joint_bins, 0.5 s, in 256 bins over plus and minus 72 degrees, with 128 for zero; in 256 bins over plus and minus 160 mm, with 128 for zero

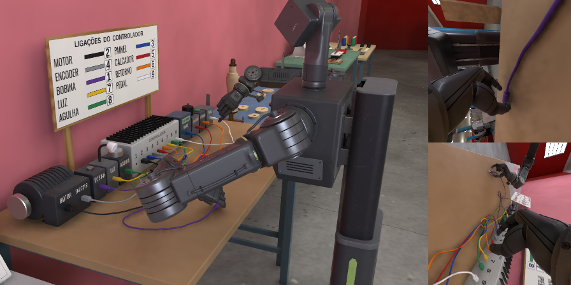R joints 116 95 -115 109 126 -57 -104, 450 -369 169, 58 5 -81, -9 100 0, 14, tips 12 21 104, 13 58 105, 6 36 62, -8 34 55, -18 33 50. L joints 62 41 -89 109 122 -70 -146, 308 21 18, -7 -71 -70, 100 -8 -2, 19, tips 13 -17 104, 13 -61 105, 6 -36 62, -9 -34 55, -18 -34 49. Torso joints 708. Base. Camera -153 1185 652, 36 -87 -33, -92 -38 2

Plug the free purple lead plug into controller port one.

128 128 128 128 128 128 128 45 128 128 128 128 128 128 128 128 128 128 128 128 128 128 128 129 128 126 128 129 129 127 46 128 125 128 128 131 128 128 128 128 128 128 128 129 129 129 128 128 128 128
